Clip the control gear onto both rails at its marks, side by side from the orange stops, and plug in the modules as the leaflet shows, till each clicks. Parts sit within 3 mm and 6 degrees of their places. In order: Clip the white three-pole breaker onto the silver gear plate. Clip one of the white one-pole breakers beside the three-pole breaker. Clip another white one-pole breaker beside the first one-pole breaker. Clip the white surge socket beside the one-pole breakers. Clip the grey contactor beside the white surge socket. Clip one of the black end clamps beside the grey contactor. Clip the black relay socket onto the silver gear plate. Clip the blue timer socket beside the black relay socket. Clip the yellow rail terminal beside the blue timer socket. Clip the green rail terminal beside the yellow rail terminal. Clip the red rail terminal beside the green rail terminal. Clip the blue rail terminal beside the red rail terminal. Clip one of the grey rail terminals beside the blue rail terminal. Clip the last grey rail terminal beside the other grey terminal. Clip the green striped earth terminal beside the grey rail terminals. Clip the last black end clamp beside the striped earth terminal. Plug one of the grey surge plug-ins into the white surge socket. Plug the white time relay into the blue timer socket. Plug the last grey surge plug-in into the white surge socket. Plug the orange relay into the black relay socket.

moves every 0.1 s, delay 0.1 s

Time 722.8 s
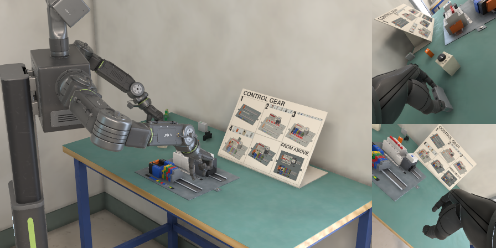C521 R510708677500600501570500571021t512516604i512562605m505537562r491534556l482533550e449640606 L464735847500600500406500533019t512482605i512439606m506463562r492466556l482467549e384647850

L500485500t501494498m500500497l501500498
L500469497t501489498i501509498r500500497
L501454494500498500500t501489498i501510498m500500497l500500498
L503442484499496500500t501488498i501512498r500500498l500500498
L506437472499492500500t501487497i501513497m500500497r500500498l500500498e483477502
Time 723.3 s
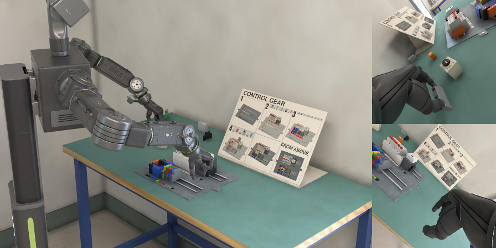C521 R510708678500600501570500571021t512516604i512562605m505537562r491534556l482533550e449640606 L465723845500600500405500532016t513481604i513441605m506463558r492467552l482467547e380642850

L510441457500488500500t501486497i501514497r500500498l500500498e491480502
L513448445500485500500t501484496i502515496m500500497r500500498e503482499
L517460435500482500500t501483496i502516496r500499498l500499498
L519471429500480500500
L520483423500478499500m500499498r500499498
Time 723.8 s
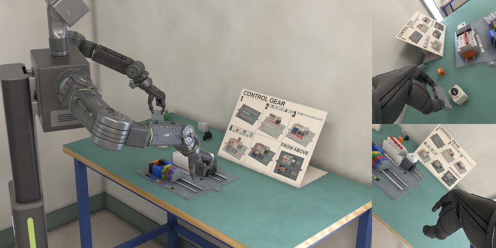C521 R510708677500600501570500571021t512516604i512562605m505537562r491534556l482533550e449640606 L470705827499600500401499515016t513480604i513441605m506463555r492466550l482466544e381635851

L521491420499477499500
L522496418499476498500
L522498417499476498500e586505475
L522499417499476498500e592506464
L521498416499477499500i502517495r500499499l500499499e595495449
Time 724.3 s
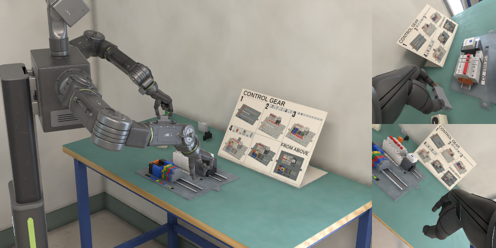C521 R510708678500600501570500571021t512516604i512562605m505537562r491534556l482533550e449640606 L479702795499600500401499483016t513480604i513441605m506462553r492466548l482466543e410636844

L521499416499477499500e596481432
L520498417500477499500e590467418
L520499418500477499500e580462402
L519501419500477499500e565462394
L518508425500478499500e549475395
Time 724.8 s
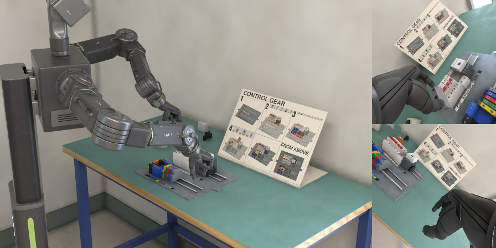C521 R510708677500600501570500571021t512516604i512562605m505537562r491534556l482533550e449640606 L488702762500600499412500453016t513480604i512441605m506462553r492465547l482465542e445625812

L516517433500481499500e535499409
L512534448500485499500e524524429
L508549463500490500500e516544450
Re501501501 L504560479499494500500e509555469
L501561490e503558484
